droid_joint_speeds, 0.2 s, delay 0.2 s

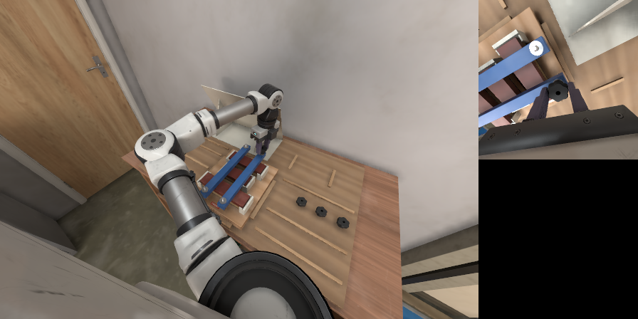R joints -60 97 84 98 83 95 80, 749 92 138, 0 0 -100, 87 -49 0, 37. Torso joints 617. Base. Camera 246 26 590, 66 22 -72, 32 -95 0

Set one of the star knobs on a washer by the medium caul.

[0.00, -0.05, -0.05, 0.00, 0.04, 0.05, 1.81, 0.75, 0.000, 0.000, 0.000, 0.00]
